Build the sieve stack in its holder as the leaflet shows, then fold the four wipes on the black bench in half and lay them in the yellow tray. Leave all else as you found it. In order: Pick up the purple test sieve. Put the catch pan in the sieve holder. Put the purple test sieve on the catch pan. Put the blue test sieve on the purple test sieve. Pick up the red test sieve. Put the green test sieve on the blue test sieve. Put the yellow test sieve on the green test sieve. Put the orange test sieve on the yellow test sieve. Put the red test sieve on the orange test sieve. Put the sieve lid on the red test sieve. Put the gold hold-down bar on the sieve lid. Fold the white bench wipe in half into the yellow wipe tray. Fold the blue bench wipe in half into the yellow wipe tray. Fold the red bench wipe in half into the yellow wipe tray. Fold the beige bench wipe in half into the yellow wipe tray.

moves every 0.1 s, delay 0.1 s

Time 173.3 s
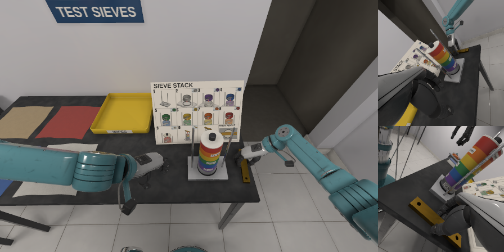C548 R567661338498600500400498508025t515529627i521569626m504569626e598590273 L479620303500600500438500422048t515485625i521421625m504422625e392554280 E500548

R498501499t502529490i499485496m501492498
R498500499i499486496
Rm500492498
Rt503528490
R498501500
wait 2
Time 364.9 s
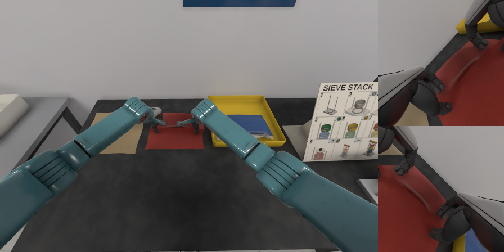C548 R512637369500600500495500600035t515522625i521571625m504572625e559584287 L469637371500600500489500401035t515478625i521428625m504428625e427582286 E500548

R500497501 L500497502
R500496501500501500500 L500496502500501500500
R500496502 L500496502m500499500
R500497502 L500496503
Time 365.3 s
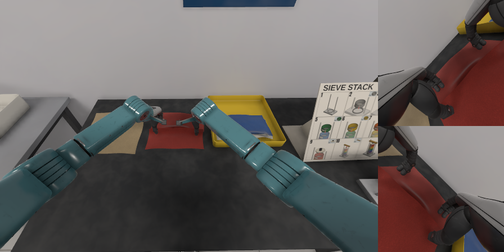C548 R513635370500600500496500600049t515515625i521579625m504579625e559584287 L469636371500600500489500401050t515485625i521421626m504421625e427581286 E500548

R500497501 L501497503500501500500
R500498501 L501498502
hold
hold
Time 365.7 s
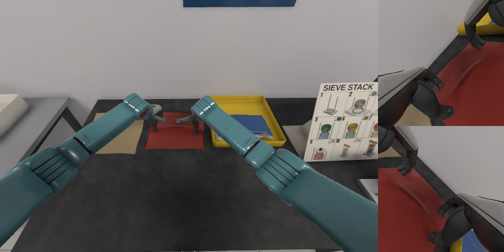C548 R512634370500600500496500600050t515514625i521579625m504579625e558583288 L469634372500600500488500401050t515486625i521420626m504420625e427581287 E500548

Rt500503500i500499500m500499500 Lt500498500i500501500m500501500
Rt500506500i500495500m500495500 Lt500494500i500505500m500505500
hold
Rt500501500i500498500m500499500 Lt500499500i500502500m500502500
Rt500505499i500497499m500499499 Lt500496499i500503499m500501499
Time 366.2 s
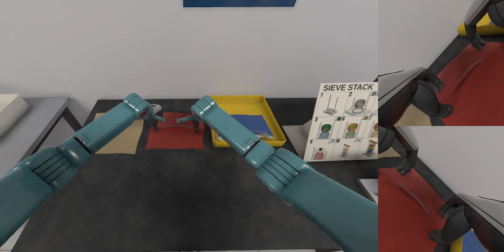C548 R512634370500600500496500600042t515519625i521576625m504575625e558583288 L469634372500600500488500401042t515482625i521424626m504424625e427580287 E500548

Rt500501500i500499500m500499500 Lt500500499i500501500m500501500
Rt500505499i500497500m500497500 Lt500496500i500503500m500502500
Rt500508499i500495500m500496500 Lt500492499i500505500m500503500
Rt500499500i500499500m500499500 Lt500501500i500501500m500501500
R500500499i500501500m500501500 L500500498t500502500i500499500
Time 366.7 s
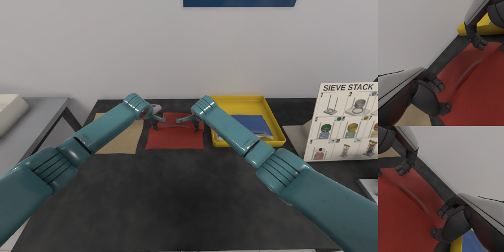C548 R512634370500600500496500600031t515526624i521571625m504572625e558583288 L469634372500600500488500401032t515476624i521429625m504427625e427580287 E500548

R500501497 L500501496
R500503495 L500503494500499500500
R500504494i500501500 L500504493
R500505496 L500505495
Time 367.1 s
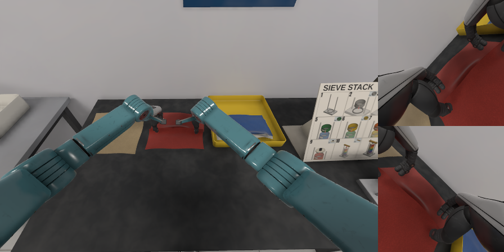C548 R512635369500600500496500600037t515521624i521573625m504573625e559584287 L470635370500600500488500401037t515479624i521427625m504427625e426581286 E500548

R500506499 L499506498
R500507500500499500500 L499507500
R500506500 L500507500
hold
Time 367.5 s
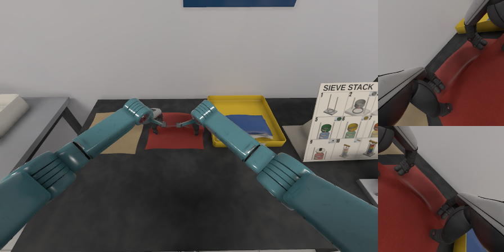C548 R512637368500600500495500600038t515521624i521573625m504573625e559585286 L469637370500600500489500401037t515479624i521427625m504427625e426583285 E500548

hold
L500500500
hold
Rt500501500i500499500m500499500 Li500501500m500501500
Rt500505500i500496500m500495500 Lt500496500i500505500m500505500
R500501500
Rt500504500i500496500m500495500 Lt500496500i500505500m500505500
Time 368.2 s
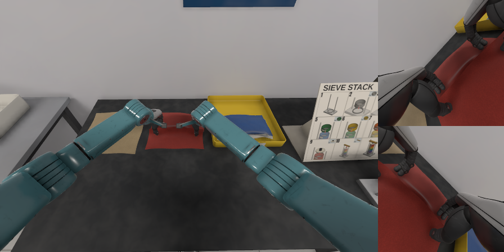C548 R512638368500600500495500600033t515523624i521571625m504571625e559585286 L469638370500600500489500401032t515477624i521430625m504430625e426583285 E500548

Rt500504500i500496500m500495500 Lt500497500i500505500m500505500
R500500499t500504500i500496500m500495500 Lt500497500i500505500m500505500
Rt500504500i500495500m500495500 Lt500497500i500505500m500505500
Rt500504500i500495500m500495500 Lt500497500i500505500m500505500
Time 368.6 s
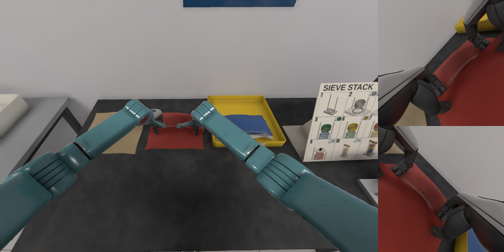C548 R512638368500600500495500600023t515528624i521566625m504565625e559585286 L469638370500600500489500401022t515473624i521436625m504436625e426583285 E500548

Rt500504500i500495500m500495500 Lt500497500i500505500m500505500
Rt500504500i500495500m500495500 Lt500496500i500505500m500505500
Rt500504500i500495500m500495500 Lt500496500i500505500m500505500
Rt500505500i500495500m500495500 Lt500496500i500506500m500505500
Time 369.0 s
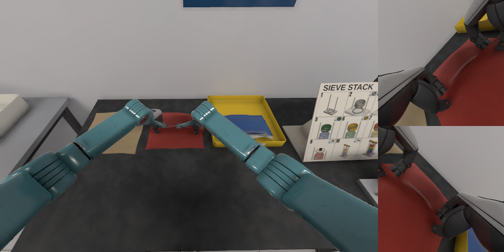C548 R512638368500600500495500600013t516532624i521561625m504559625e559586286 L469638370500600500489500401013t515470624i521442626m504442625e426583285 E500548

Rt500505500i500495500m500495500 Lt500496500i500506500m500505500
Rt499505500i500494500m500495500 Lt500496500i500506500m500505500
Rt499505500i500494500m500494500 Lt500496500i500506499m500505500
Rt500505500i500493499m500494500 Lt499496500i500506498m500505500
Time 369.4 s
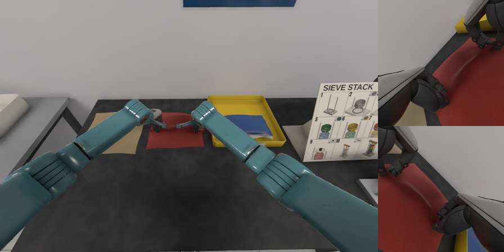C548 R512638368500600500495500600002t515537625i521555626m504553626e559585286 L469638370500600500489500401002t516465624i522448626m504448625e426583285 E500548

Rt500506499i500492498m500494499 Lt499495500m500505500
Rt500506499i500496499m500498499 Lt500494500
Rt500509497i499495498m500496497 Lt500495499m500503499
Rt501513496i499493497m500495497 Lt501490497i498506498m500505497
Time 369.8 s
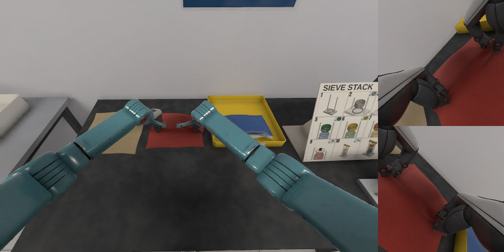C548 R512638368500600500495500600000t515537626i522551626m504551627e559585286 L469638370500600500489500401000t515464626i522449625m504450627e426583285 E500548

Rt501515495i499492497m501494497 Lt501486496i498509497m500506497
hold
Li499509496
Lt501486495i499509496
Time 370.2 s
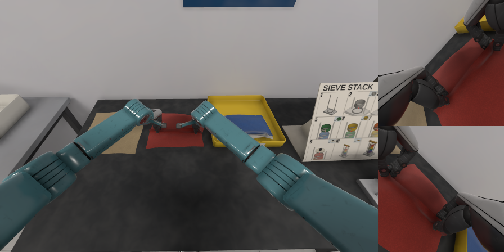C548 R512638368500600500495500600000t515538625i522551626m504550626e559585286 L470638370500600500489500401000t515464626i521450626m503451626e426583285 E500548

Li499510496m501506497
hold
R500498501 L500497500
R500493500 L500492500
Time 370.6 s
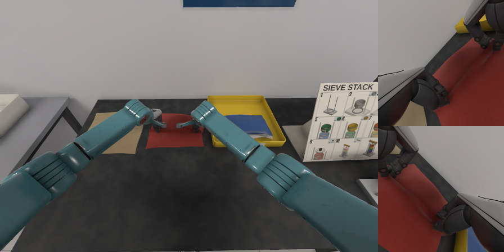C548 R512638368500600500495500600000t515538625i522550626m505550626e559585286 L469638370500600500489500401000t515465625i522450625m503452626e426583285 E500548

R500488500 L500487501
R500486500 L500486500
R500484500501501500500 L500484500501500500500
R500482500502501500500 L500482500502500500500
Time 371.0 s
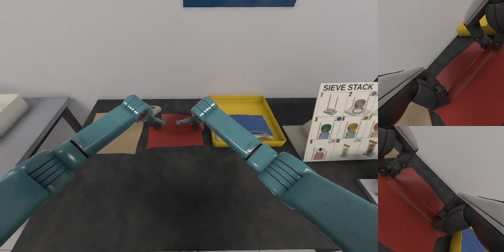C548 R512633368500600500495500600000t515538625i522551626m505550626e560585287 L469633369500600500489500401000t515465625i522451625m503452626e425582285 E500548

R500479500503500500500 L500479500503500500500
R500477500504500500500 L500477500503500500500
R500475500504500500500 L500475500504500499500
R500474500504500500500 L500473500505500499500
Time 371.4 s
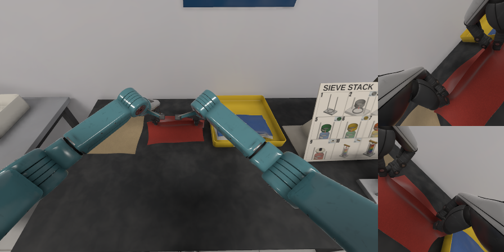C548 R512623368500600505496495600000t515538625i522551626m505550626e562585287 L469623370500600504489504401000t515465625i522451625m503452626e422580285 E500548

R500472500505500500500 L500472500505500500500
R500472500506500500500 L500472500505500500500e491492502
R501472500506500500500e507495504 L500472501506500499500
R500472501506500500500 L500473501506500499500
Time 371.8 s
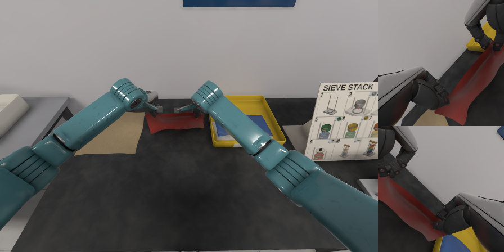C548 R512611368499599513496487599000t515538625i522551626m505550626e564584287 L469611370501599513489513401000t515465625i522451625m503452626e419578285 E500548

R500474501506500500500 L500474501506500499500
R500476501506500500500 L500476501506500499500
R500478501506500500500 L500478501506500499500
R500481501505500500500 L500480501505500500500
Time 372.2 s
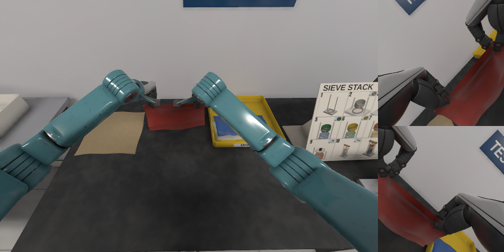C548 R512600369499598522496478597000t515538625i522551626m505550626e566582289 L470600371503598522489522403000t515465625i522451625m503452626e416576285 E500548

R500484501504500500500 L500483501505500500500
R500485501504500500500 L500485502504500500500
R500487501504500500500 L500487502503500499500
R500488502503500500500 L500488501503500499500
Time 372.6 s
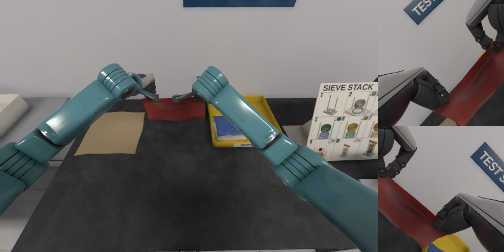C548 R513593370499596529496471596000t515538625i522551626m505550626e567581290 L470593372503596528489528405000t515465625i522451625m503452626e415575286 E500548

R500493501502500500500 L500493500
R500497500 L500497500501500500500
R500500500
hold
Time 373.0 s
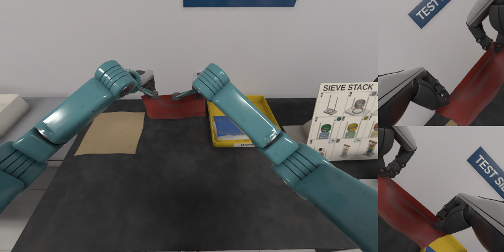C548 R513590370499595531496469595000t515538625i522551626m505550626e567581290 L470590372503595531489531405000t515465625i522451625m503452626e414574286 E500548

hold
hold
hold
hold
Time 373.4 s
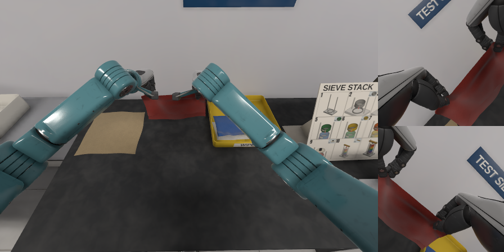C548 R513590370499595531496469595000t515538625i522551626m505550626e567581290 L470590372503595531489531405000t515465625i522451625m503452626e414574286 E500548

hold
hold
hold
hold
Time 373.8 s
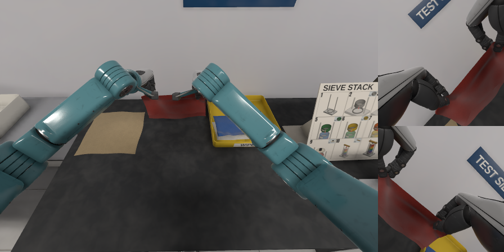C548 R513590370499595531496469595000t515538625i522551626m505550626e567581290 L470590372503595531489531405000t515465625i522451625m503452626e414574286 E500548

hold
hold
hold
hold
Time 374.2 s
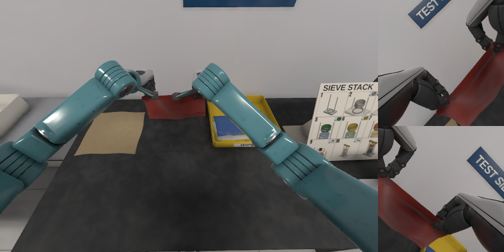C548 R512590370499595531496469595000t515538625i522551626m505550626e567581290 L470590372503595531489531405000t515465625i522451625m503452626e414574286 E500548

hold
hold
B500498499
B501488496
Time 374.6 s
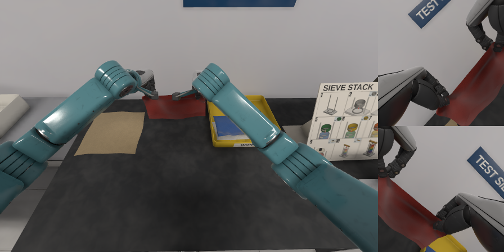C548 R513590370499595531496469595000t515538625i522551626m505550626e567581290 L470590372503595531489531405000t515465625i522451625m503452626e414574286 E500548

B502473492
B503459488
B504449485
B504445484
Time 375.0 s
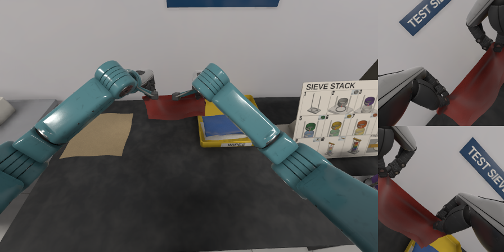C548 R513590370499595531496469595000t515538625i522551626m505550626e564581290 L470590372504595531489531405000t515465625i522451625m503452626e411574285 E500548

B503446485
B503453486
B503464489
B502478493
